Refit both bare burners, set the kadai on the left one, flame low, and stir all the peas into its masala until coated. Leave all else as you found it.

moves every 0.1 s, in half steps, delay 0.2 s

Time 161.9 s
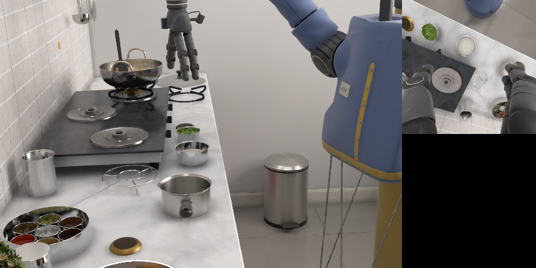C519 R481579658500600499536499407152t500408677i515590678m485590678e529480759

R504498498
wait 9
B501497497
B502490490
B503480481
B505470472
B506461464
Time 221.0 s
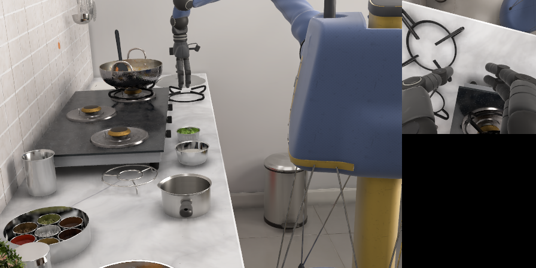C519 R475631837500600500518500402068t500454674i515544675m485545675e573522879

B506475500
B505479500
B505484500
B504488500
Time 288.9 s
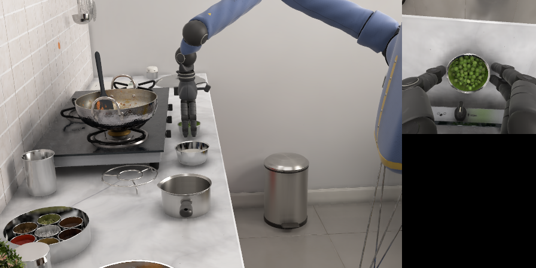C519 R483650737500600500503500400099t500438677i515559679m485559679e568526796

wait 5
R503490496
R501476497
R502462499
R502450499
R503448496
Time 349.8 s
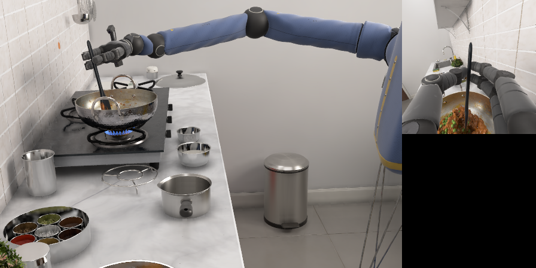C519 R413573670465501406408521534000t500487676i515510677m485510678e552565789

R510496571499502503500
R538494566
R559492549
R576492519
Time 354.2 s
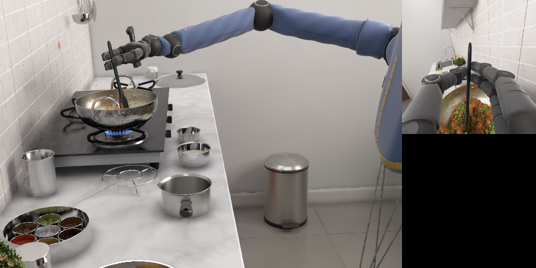C519 R429574674464500407409520535000t500487676i515510677m485511678e560559805

R497468490499500494500
R539466530497502490500
R564462565495502489500
R568466563494500487500
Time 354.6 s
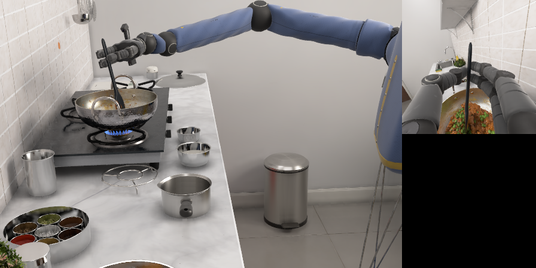C519 R426570670465501406409522535000t500487676i515510677m485510678e558558801

R546496536
R520534508
R490546498
R470534508
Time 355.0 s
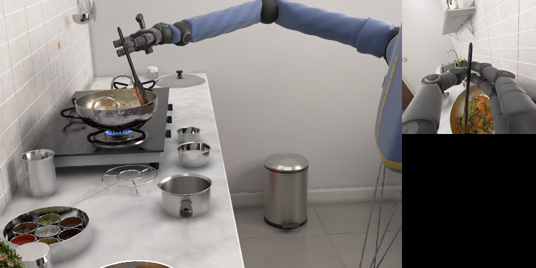C519 R438565683463500407411530535000t500487676i515510677m485510678e568554817

R453520514
R443514514
R440510504
R444506498
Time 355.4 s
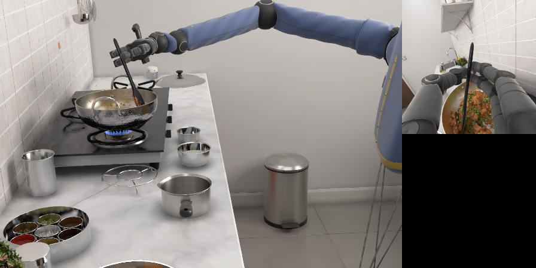C519 R432573685464500407411530535000t500487676i515511677m485509678e565560815

R446500493
R446490495
R450466497
R456442497501502502500
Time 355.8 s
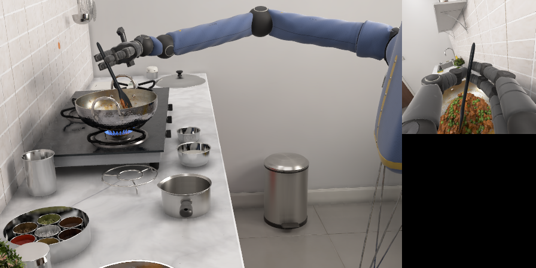C519 R419575686464500407411530534000t500487676i515512677m485509678e558566804

R466440474504502513500
R472458442510502526500
R474474422513502532500
R475480421511500532500
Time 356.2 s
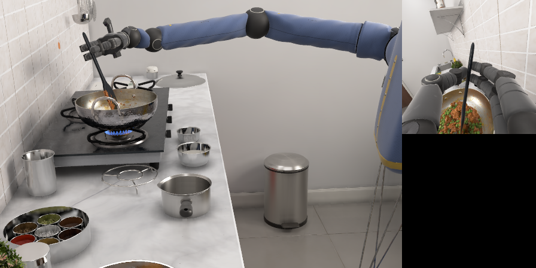C519 R409566684464500407410526534000t500487676i515511677m485509678e553565793

R484502448507500523500
R494532478503502510500
R513540496
R534534488
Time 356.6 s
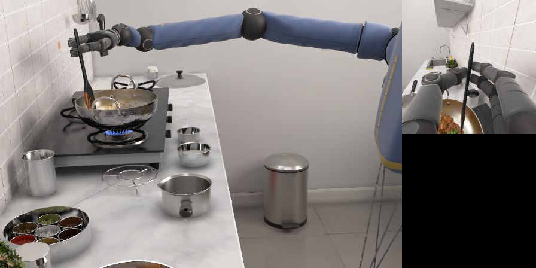C519 R404563669465500406406504535000t500487676i515511677m485509678e548564776

R553520481
R566514480
R567508488
R563504497
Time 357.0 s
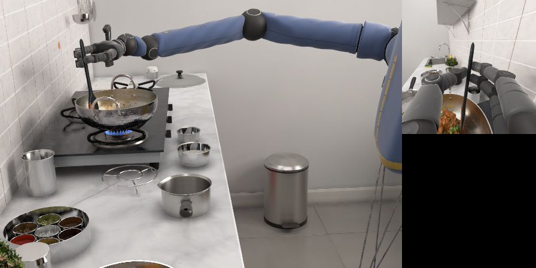C519 R409571668464499407407503536000t500487676i515511677m485509678e550564784

R558500501502498499500
R558492501i500479490e519476535
R554468496e520466528
R546440494501498497500
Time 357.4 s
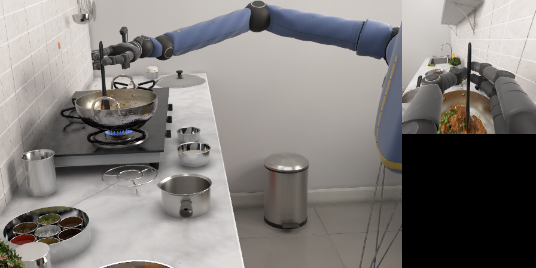C519 R423572667463500407407503537000t500487676i515510677m485511678e556558796

R537450489496508487500
R525478488488522475500
R520496486485528469500
R518498487485528469500
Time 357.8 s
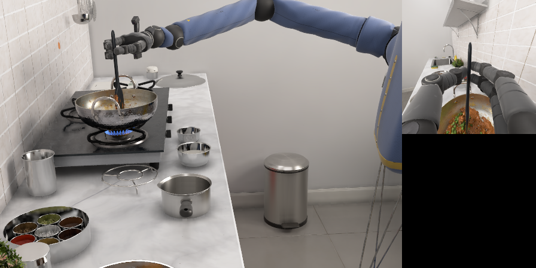C519 R432564666461500408408507539000t500487676i515510677m485511678e561548802

R516516488490520478500
R509538491
R491546504
R475538517
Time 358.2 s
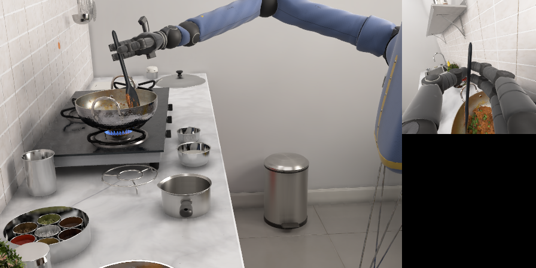C519 R436565664445500417420529553000t500487676i515510677m485510678e565546807

R462526527
R451522532e485530487
R446510539e487524486
R445502542e487524486
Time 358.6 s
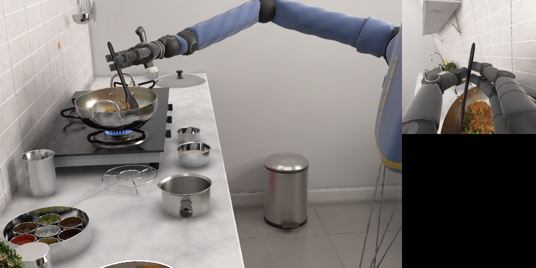C519 R431574668444500417421530553000t500487676i515511677m485509678e563553807

R446496546e487524486
R446490546i500475488m500477487e485522483
R452466539
R463438529502502504500
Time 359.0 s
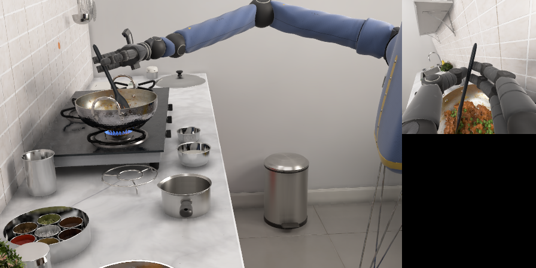C519 R418575677445501417421531553001t500487676i515512678m485508678e560556805

R478440524508502512500
R492458526516502524500
R498474528518500529500i500478489m500475487
R499480529518500529500
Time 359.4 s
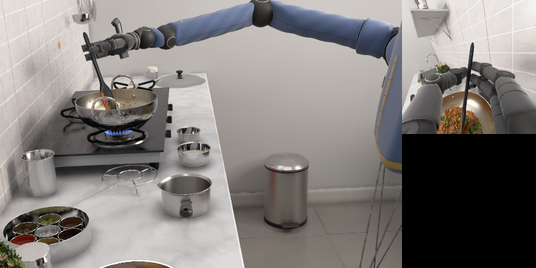C519 R410566685444501417420526554000t500487676i515511678m485510678e560554802

R498504519514500520500
R500534504
R513544489
R528536480
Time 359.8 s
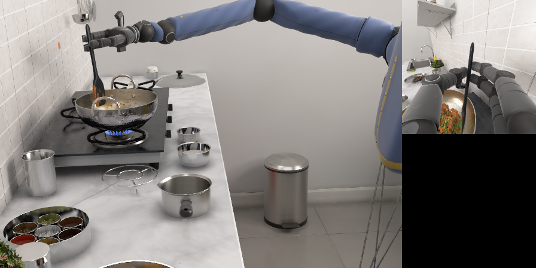C519 R409563691444500417417504556000t500487676i515511678m485509678e561550803

R545520469
R554514461
R557508453
R558504450e507486505
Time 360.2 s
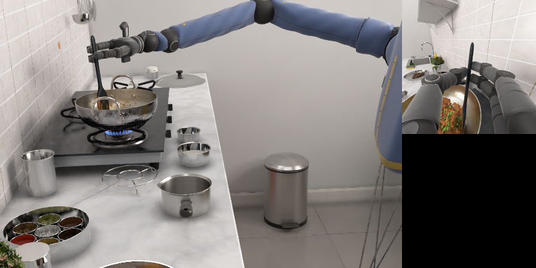C519 R414571688444500417417503556000t500487676i515511677m485510678e562552806

R560496449m500473486e505482502
R558488450
R551468458499498498500
R539442466
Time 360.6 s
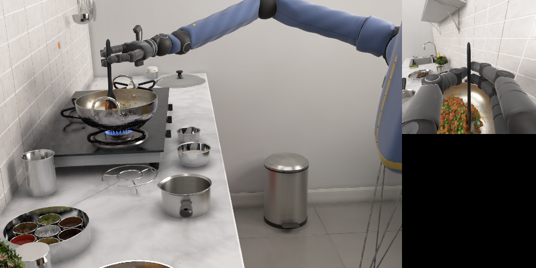C519 R426573678443500417418503556000t500487676i515509677m485511678e565547808

R520448473496512495500
R505478473492530493500
R495496476489540492500
R492498475487544491500
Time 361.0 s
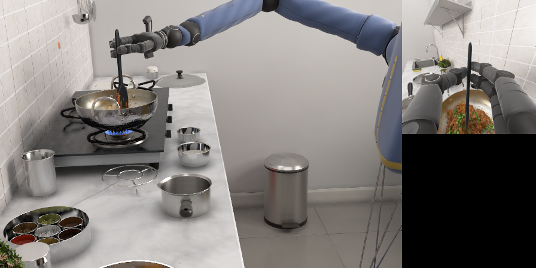C519 R434564671441500419419505559000t500487676i515510677m485510678e567540809

R491500477487544491500e483490459
R492500475489544492500e478490449
R492496475489544492500
R492498475489546492500
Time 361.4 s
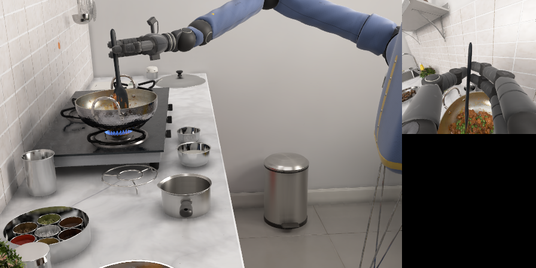C519 R432564666420498440441516579000t500487676i515510677m485510678e566538803

R491498476489546492500
R492498473489544492500
R496498482491532495500
hold
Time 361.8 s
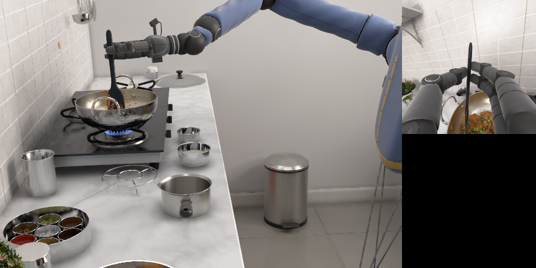C519 R429564663405499469469526592000t500487676i515510677m485510678e560538790

R500496500
hold
R502500495
R501518493
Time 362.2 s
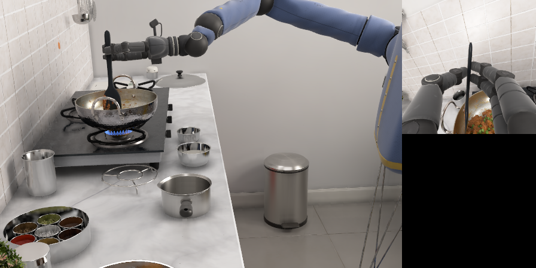C519 R428564661402500482483530594000t500487676i515510677m485510678e556541783

R502540495
R500544509
R496534529
R495528549
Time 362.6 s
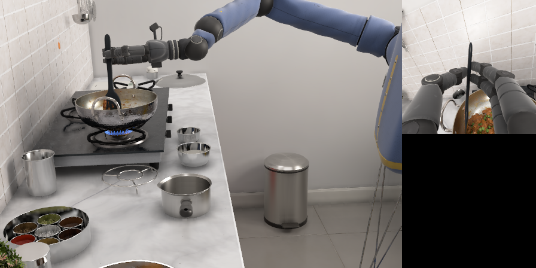C519 R428568660402500482483530594000t500487676i515510677m485510678e555543782

R494522561
R494512567502500499500
R493502570
R494494571
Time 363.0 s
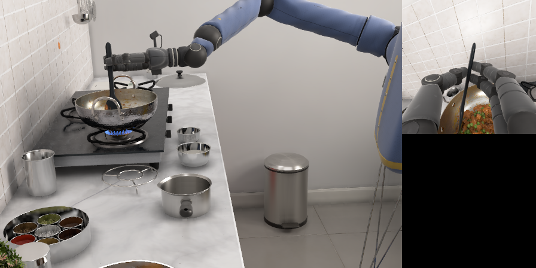C519 R427575670402500482483530594001t500487676i515512678m485509678e557543789

R496490571t500528485i500475488m500476487
R496468562
R496440548503500501500
R507440532512500503500
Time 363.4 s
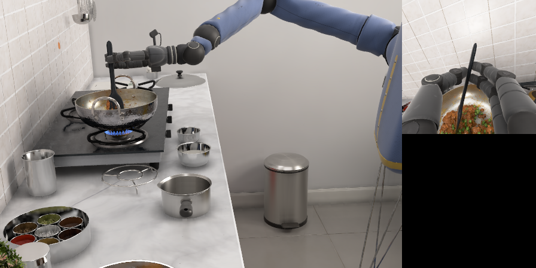C519 R425575686402500483483530594001t500487676i515512678m485508678e563542800

R517460525527500505500
R521474521534500506500
R519478522536500505500
R514502515524500504500
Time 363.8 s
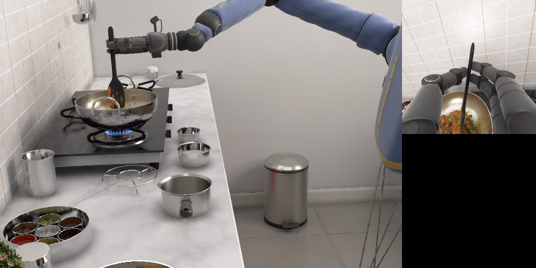C519 R427565695402500482483521596000t500487676i515511677m485509678e569534806

R507534505
R504546485
R505534464
R509522445
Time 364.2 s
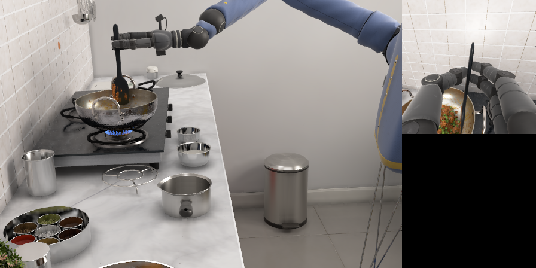C519 R429566699402500482482503598000t500487676i515511677m485509678e572528807

R512516432
R512508428i500478489m500474486
R510502424
R508496423
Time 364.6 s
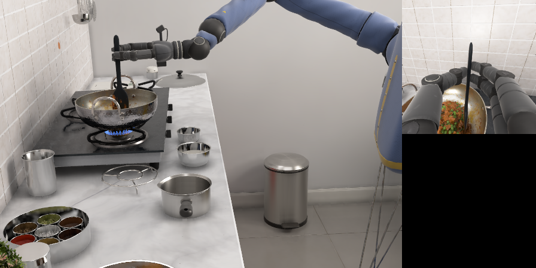C519 R430572689402500482482503598000t500487676i515510677m485510678e567531800

R508490423i500480490m500472485
R508468434
R505442446
R483448468487510500500
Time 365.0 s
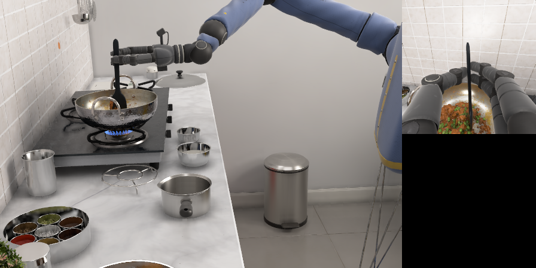C519 R432572673402500482482503598001t500487676i515509677m485512678e561533789

R454476487472524498500
R434498492465530497500
R431502495466530499500e452598432
R456518497476522500500e469572448
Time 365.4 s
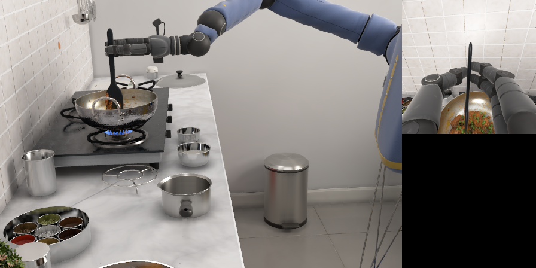C519 R428563666400500490490512599000t500487676i515510677m485510678e556538780

R488540497e483542475
R503538512
R506532531
R507522552
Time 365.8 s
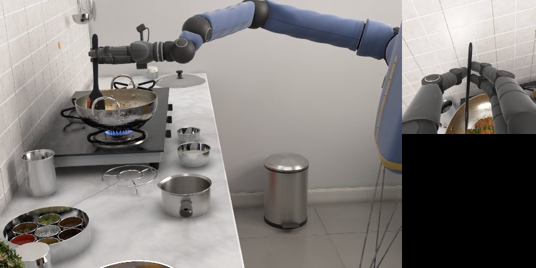C519 R417568666400501505505529595000t500487676i515510677m485510678e550553771

R513516560
R518510560
R522506551
R527500547
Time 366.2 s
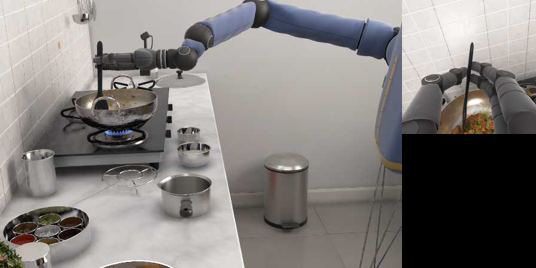C519 R419574676400500505505529595000t500487676i515511677m485510678e552552779

R527492547
R522466545
R519440540i500477489m500475487e521490543
R537440522513500498500e518486533
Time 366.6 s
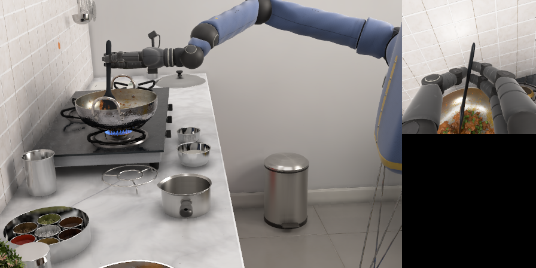C519 R424575687400500505505530595000t500487676i515512677m485509678e556550791

R563462503528500498500e515484522
R577474490535500499500
R579478489535500499500
R555502494524502500500
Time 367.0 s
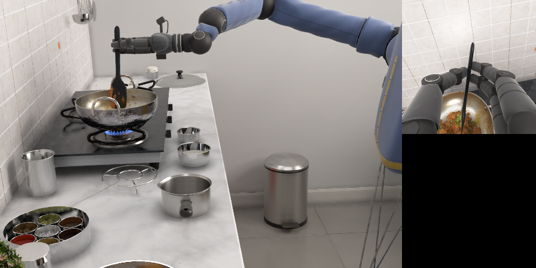C519 R433565693400500504504520598000t500487676i515511677m485509678e560546799

R521532497
R501546484
R499534465
R497522444
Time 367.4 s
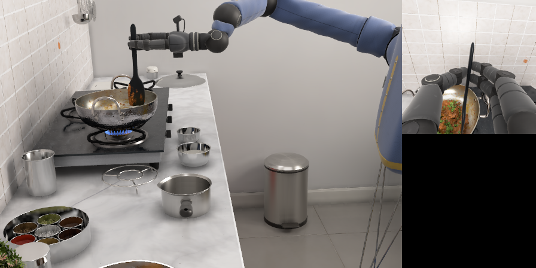C519 R444566693400500505505503600000t500487676i515511677m485509678e561545800

R492516433
R485510436
R481504442
R479498446500500500500e483504451
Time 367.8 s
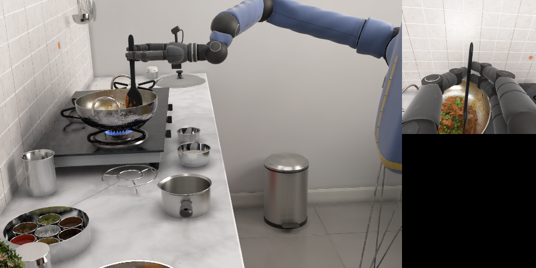C519 R442572683400500505505503600000t500487676i515510677m485510678e556549791

R479492446t500527485i500480490m500472485
R482468449
R486442456
R479452492491492500500
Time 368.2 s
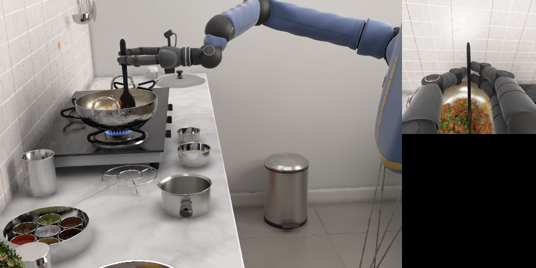C519 R437572671400500506506502600000t500487676i515509677m485511678e552551780

R467486538481484498500
R459506568477480498500e538464588
R459510573474478497500
R459512571474478497500
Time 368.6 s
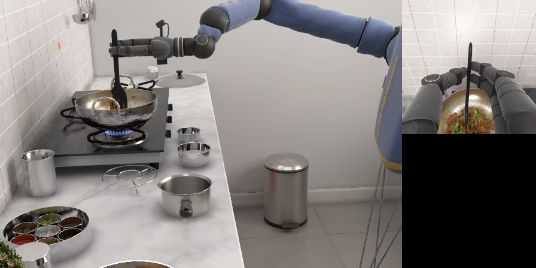C519 R431565670400501501501509600000t500487676i515510677m485510678e554544780

R459510568477478498500
R459508566478478500500
R458510569477478498500
R466534576469484495500
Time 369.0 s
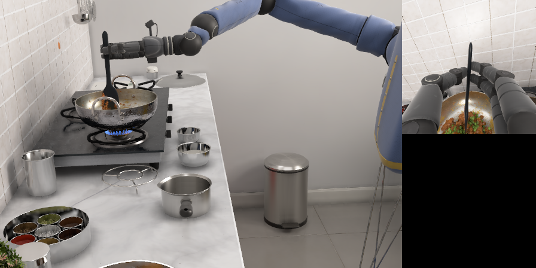C519 R422568684401502486487527595000t500487676i515510677m485510678e561542797

R475562583461492492500
R482576578458498491500
R485570567458500491500
R490554549466500494500
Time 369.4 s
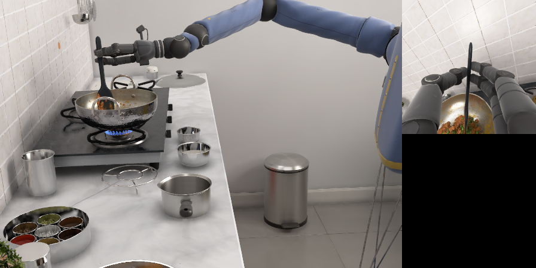C519 R414575700403501475479548585000t500487676i515510677m485510678e564553811

R494540534476500496500
R497520517486500498500
hold
hold
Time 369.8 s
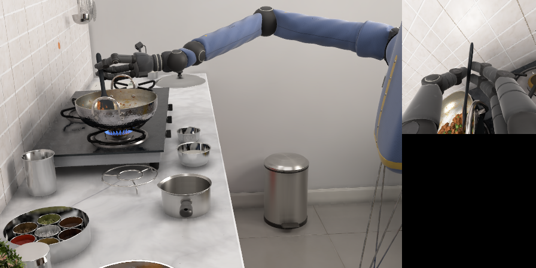C519 R411588712403500475482569570000t500487676i515511677m485510678e566568819

R501498497
hold
hold
Ri500478489m500474486
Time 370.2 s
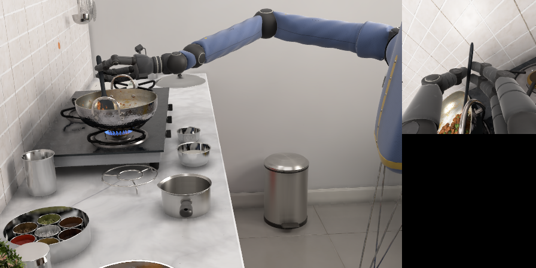C519 R411589713403500475483571568000t500487676i515511677m485510678e566569819

R502496499
hold
hold
hold
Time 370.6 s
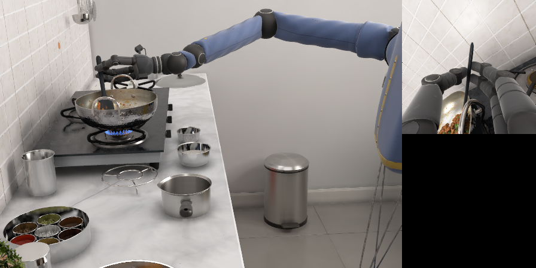C519 R411589713403500475483571568000t500487676i515511677m485510678e566569819

hold
hold
hold
hold
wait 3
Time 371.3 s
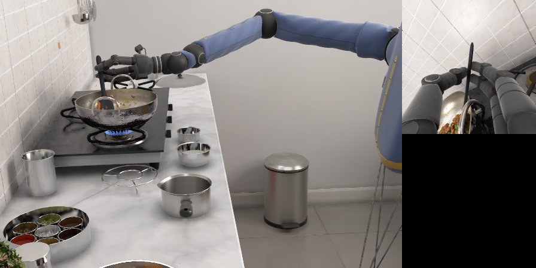C519 R411589713403500475483571568000t500487676i515511677m485510678e566569819

hold
hold
hold
hold
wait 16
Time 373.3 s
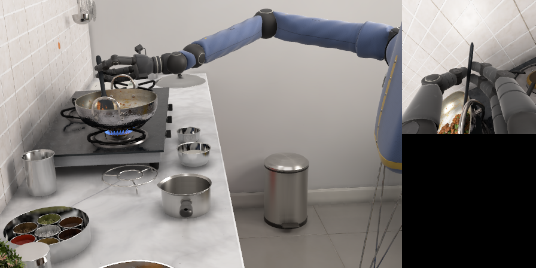C519 R411589713403500475483571568000t500487676i515511677m485510678e566569819

hold
hold
hold
hold
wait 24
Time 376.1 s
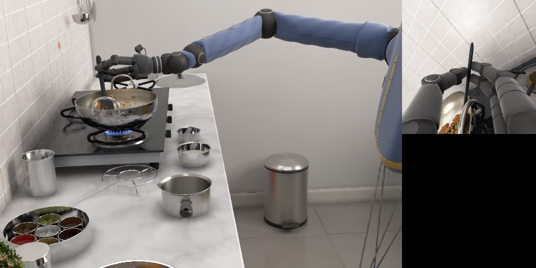C519 R411589713403500475483571568000t500487676i515511677m485510678e566569819

hold
hold
Rt500527486i500477488
hold
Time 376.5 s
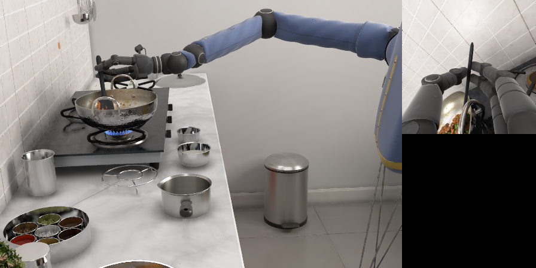C519 R411589713403500475483571568000t500487676i515511677m485510678e566569819

hold
hold
hold
hold
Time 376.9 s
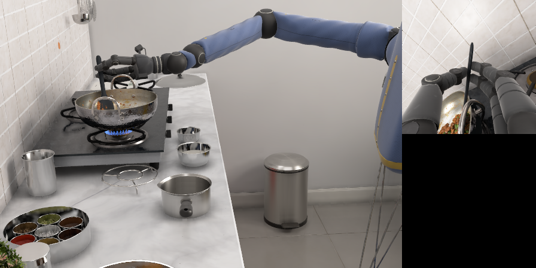C519 R411589713403500475483571568000t500487676i515511677m485510678e566569819

hold
hold
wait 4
Rt500514494i500488495m500487494
Rt500501500i500499500m500499500
